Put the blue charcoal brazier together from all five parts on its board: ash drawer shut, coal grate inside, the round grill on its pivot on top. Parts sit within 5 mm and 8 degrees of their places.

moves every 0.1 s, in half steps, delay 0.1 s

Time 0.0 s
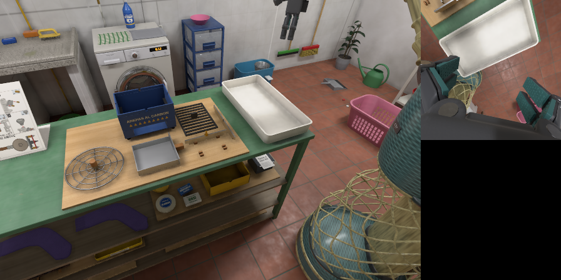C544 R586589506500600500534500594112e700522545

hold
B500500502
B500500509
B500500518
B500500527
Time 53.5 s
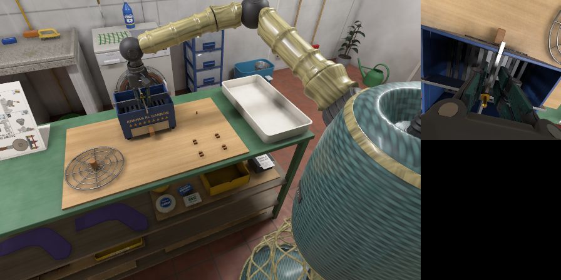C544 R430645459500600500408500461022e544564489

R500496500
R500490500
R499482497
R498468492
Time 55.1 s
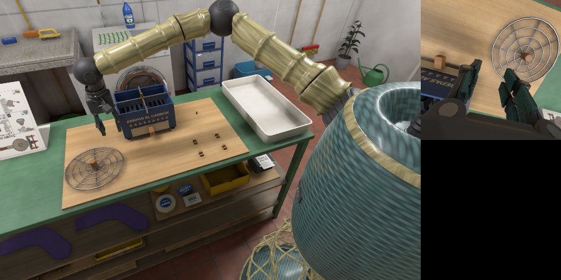C544 R403649413501600500408501460046e510564459

R438564429e436544433
R444560438e441550439
R452552448e452544445
R465534465
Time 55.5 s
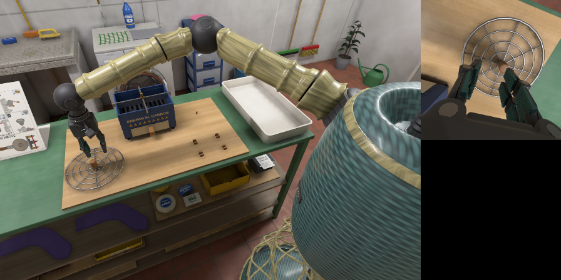C544 R390662398501600500408501460046e497573445

R480520479
R492508490
hold
hold
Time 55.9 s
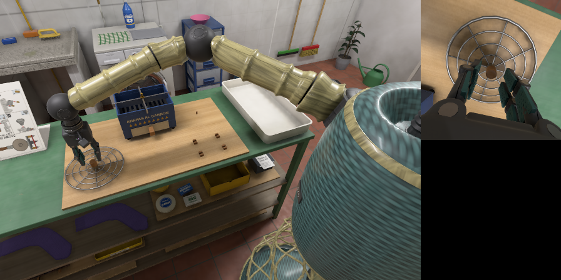C544 R388665395500600500408500460046e494576442

hold
R499506502
R497514501
R497526501
R497532501
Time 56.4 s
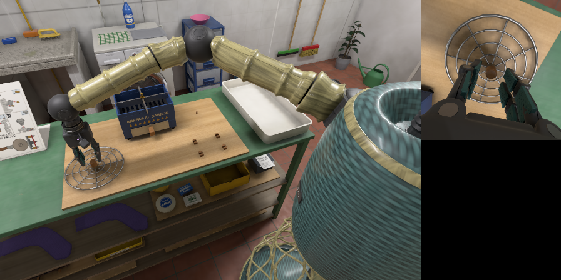C544 R387667396500600500408500460046e494577441

R500532500
R502528501
R502518501
R500510500500500500460
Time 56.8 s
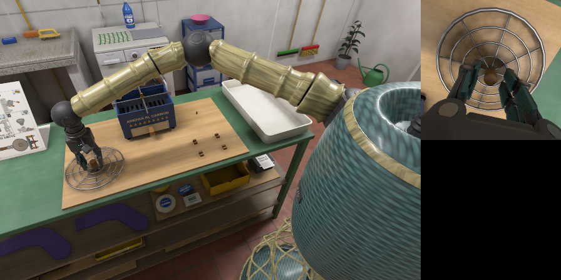C544 R387674396500600500408500460046e493580441

R500504500500500500460
R501502498500500500460
R500502500500500500478
hold
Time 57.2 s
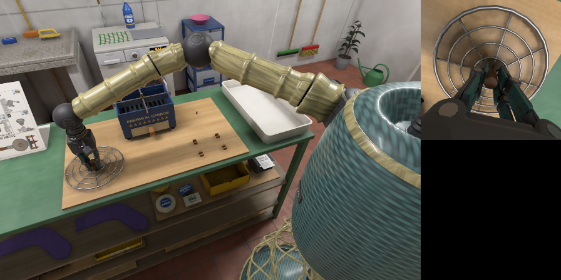C544 R387675396500600500408500460021e493580441

Re499506502
R499500497
hold
hold
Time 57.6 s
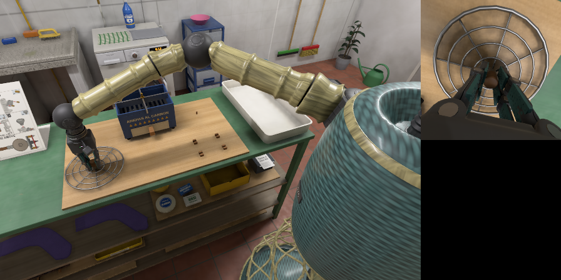C544 R387675396500600500408501460021e493581441

R500494500
R500484500
R500460500
R501434498e508468502
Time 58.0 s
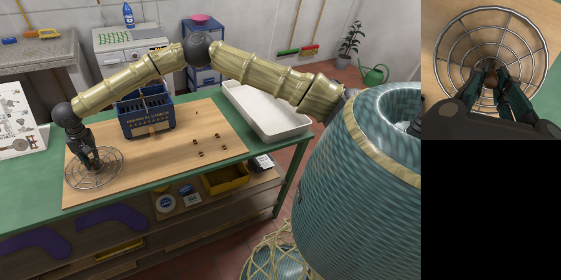C544 R387671396500600500409500460021e493579441

R502408504e514460508
R505394510e519452511
R512390523e526446518
R521396539e533446527
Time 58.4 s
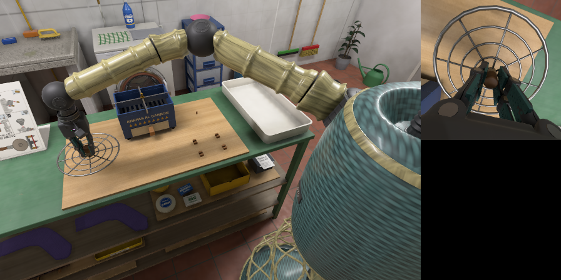C544 R388650399500600500409500460021e498568444

R529404557e542450539
R536414568e547458550
R542428582e552466557
R547444589e557472560
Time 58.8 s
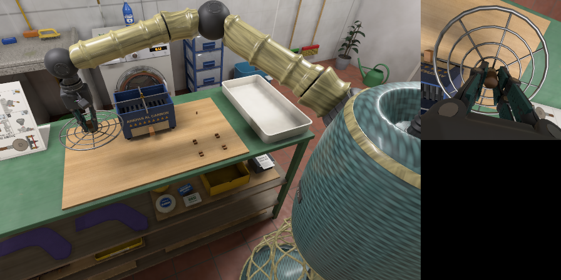C544 R396632413500600500409500460021e508559454

R552460595e561482565
R555470599501502498500e563488566
R557478603e566494566
R556484604e567498564
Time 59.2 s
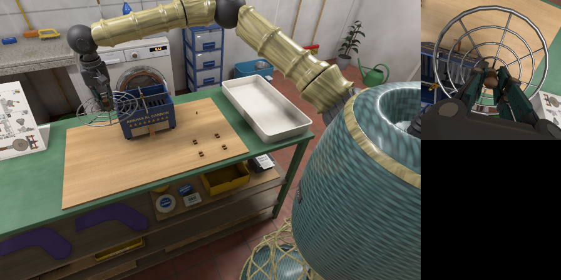C544 R407624435500600501408500460021e522556469

R557492603e566504561
R555496601e566506557
R554504596e562510552
R549506586500502500500e556512546
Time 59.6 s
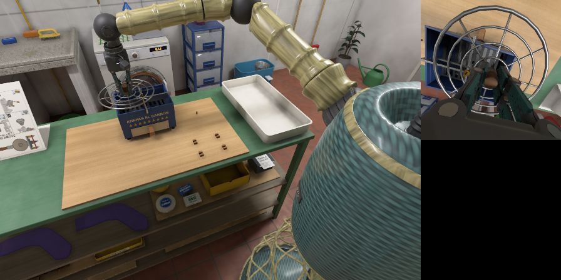C544 R419624457500600500408500460021e537557482

R538508565
R525510543
R512508519
R502506504
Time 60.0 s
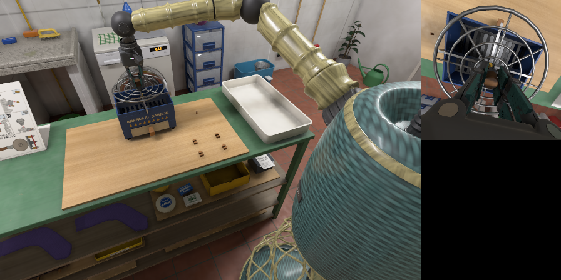C544 R425627468500600500408500461021e544559487

R501502498
hold
hold
hold
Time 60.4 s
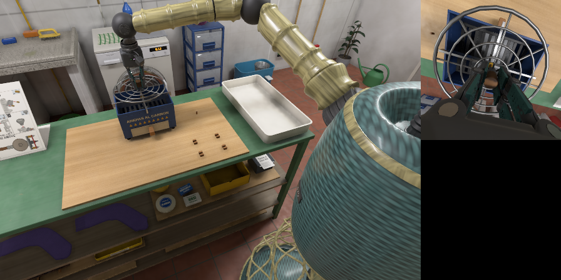C544 R425627468500600500408500461021e544559488

hold
R499496497
R499496497
R498496496
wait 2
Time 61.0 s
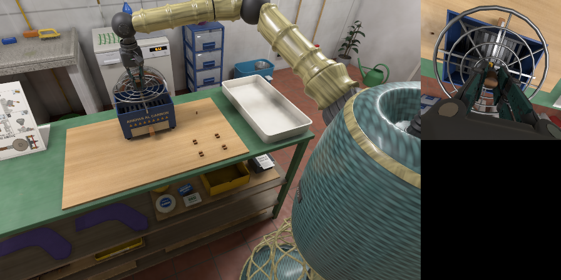C544 R425627468500600500408500461021e543559487

hold
R504498498
hold
R505502496
R505506496
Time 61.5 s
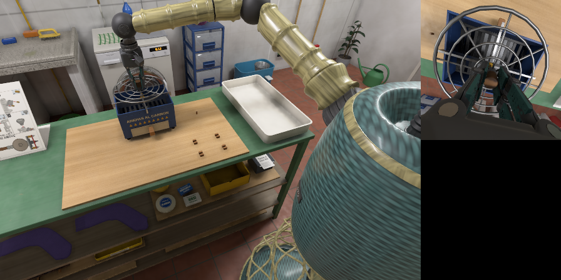C544 R425627468500600500408500461021e544559488

R504510498
R501514498
R501518498
R501518498
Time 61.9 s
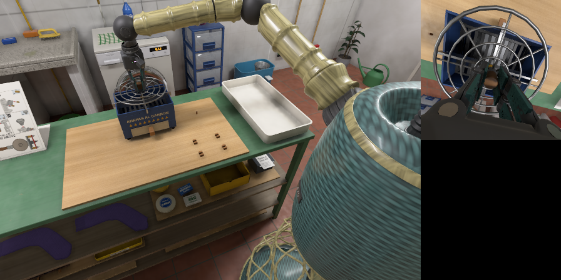C544 R426631468500600500408500461021e544560488

R501518498
R501514498
R501510498
R501504498
